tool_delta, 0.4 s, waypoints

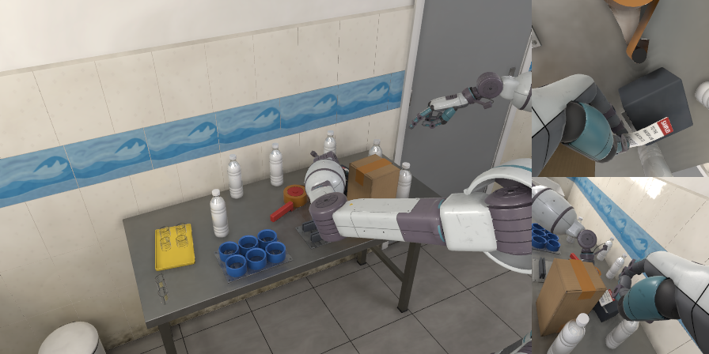R 607 777 1456, -25 97 6, -93 -26 26, 0, tips 44 96 117, 40 136 150, 8 50 80. L 315 1035 1531, 70 24 67, 18 -97 16, 0, tips 22 -51 153, 27 -65 155, 9 -54 84. Base. Camera 1942, -3 55 83, 100 5 0

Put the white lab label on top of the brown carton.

R500500501500500500500t501500500i500500500m500499500 L500517489500499499500t501485494i501516493m500499494 B500500500
